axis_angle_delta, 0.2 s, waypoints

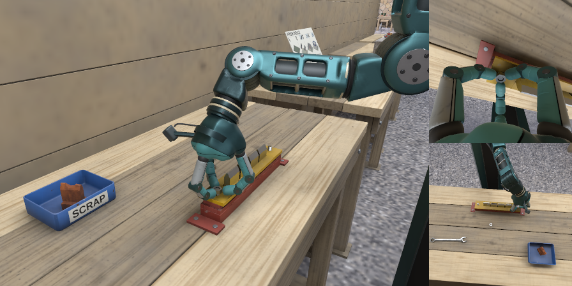R 370 31 49, 0 -1 -100, -55 -84 1, 19, tips 0 -18 136, 15 9 136, -15 9 136. Base. Camera 301 563 389, 13 -91 -40, -99 -15 1

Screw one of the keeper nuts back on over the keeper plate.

position: 0.1 0.0 0.0; rotation: 0.01 0.02 1.00 27.0; gripper: 1.4; thumb: 0.0 0.3 -0.1; index: -0.3 -0.2 -0.1; middle: 0.2 -0.1 -0.1
